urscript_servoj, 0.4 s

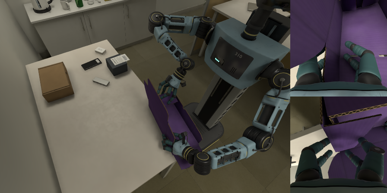R joints 95 42 -112 138 37 -81 33, 425 -101 885, 65 3 -76, 22 95 23, 64, tips 18 -26 131, 19 55 131, -19 25 131, -19 -25 131. L joints 34 28 -26 74 92 -79 -4, 539 108 834, 6 -85 -53, -95 11 -28, 29, tips 19 23 131, 19 -23 131, -19 -23 131, -19 21 130. Torso joints 640. Base. Camera 826 298 1618, -34 -49 -80, -84 54 3
servoj([1.6562, 0.7416, -1.9572, 2.4138, 0.6498, -1.4120, 0.5801]) # right
rq_move(108) # right
set_thumb([0.018, -0.026, 0.131]) # right
set_index([0.019, 0.055, 0.131]) # right
set_middle([-0.019, 0.025, 0.131]) # right
set_ring([-0.019, -0.025, 0.131]) # right
servoj([0.5872, 0.4813, -0.4470, 1.2919, 1.6014, -1.3727, -0.0636]) # left
rq_move(188) # left
set_thumb([0.019, 0.023, 0.131]) # left
set_index([0.019, -0.023, 0.131]) # left
set_middle([-0.019, -0.023, 0.131]) # left
set_ring([-0.019, 0.021, 0.130]) # left
set_torso([0.640])
set_base([0.000, 0.000, 0.0000])

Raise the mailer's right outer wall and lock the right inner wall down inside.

servoj([1.6796, 0.6931, -1.9402, 2.3358, 0.8021, -1.3824, 0.4542]) # right
rq_move(149) # right
set_thumb([0.018, -0.003, 0.123]) # right
set_index([0.019, 0.016, 0.130]) # right
set_middle([-0.019, -0.008, 0.117]) # right
set_ring([-0.019, 0.008, 0.117]) # right
servoj([0.5755, 0.4631, -0.4514, 1.2638, 1.5964, -1.3530, -0.0927]) # left
rq_move(190) # left
set_index([0.019, -0.022, 0.131]) # left
set_ring([-0.019, 0.052, 0.133]) # left
set_torso([0.639])
set_base([0.000, 0.000, -0.0002])
